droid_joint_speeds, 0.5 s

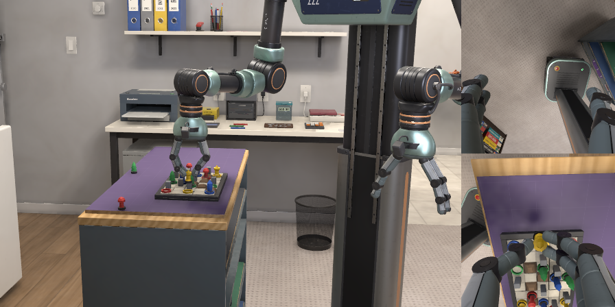R joints -10 9 106 7 -94 54, 367 -284 97, 2 -2 -100, 62 -78 3, 10, tips 0 -14 145, 12 14 147, -12 13 147. L joints -21 19 119 18 -96 99, 303 301 128, 0 0 -100, 0 -100 0, 126, tips 0 75 145, 12 -74 147, -12 -74 147. Torso joints 945. Base. Camera 1390 787 464, -73 -66 -21, -67 74 1

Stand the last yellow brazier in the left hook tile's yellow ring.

[-0.12, 0.13, -0.13, 0.11, 0.26, -0.06, 1.00, 0.000, 0.000, 0.000, 0.000, 0.000, 0.000, 0.000, 0.000, 0.000, 0.00, 0.01, -0.01, 0.01, 0.00, 0.00, 0.00, 0.000, 0.000, 0.000, 0.000, 0.000, 0.000, 0.000, 0.000, 0.000, 0.000, 0.000, 0.000, 0.000]
